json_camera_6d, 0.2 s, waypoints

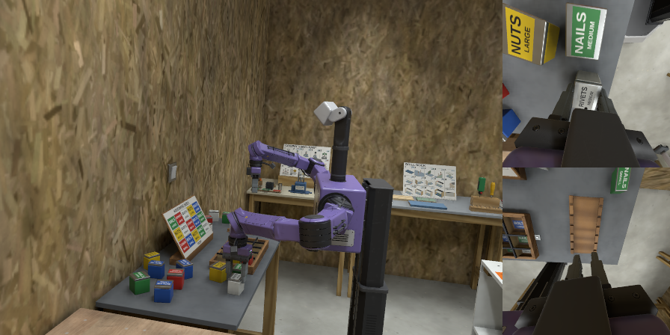R 17 114 2188, -5 99 16, -2 -16 99, 20. L -53 391 1508, -4 99 16, 95 9 -29, 45. Base. Camera 682, 5 -99 -16
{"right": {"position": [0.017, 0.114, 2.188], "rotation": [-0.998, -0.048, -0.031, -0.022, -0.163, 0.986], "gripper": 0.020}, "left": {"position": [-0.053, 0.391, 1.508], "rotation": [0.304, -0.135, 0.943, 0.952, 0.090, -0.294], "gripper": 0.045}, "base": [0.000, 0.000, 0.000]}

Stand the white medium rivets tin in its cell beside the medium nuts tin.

{"right": {"position": [0.017, 0.114, 2.188], "rotation": [-0.998, -0.048, -0.031, -0.022, -0.163, 0.986], "gripper": 0.020}, "left": {"position": [-0.051, 0.356, 1.505], "rotation": [0.304, -0.135, 0.943, 0.952, 0.091, -0.293], "gripper": 0.036}, "base": [0.000, 0.000, 0.000]}
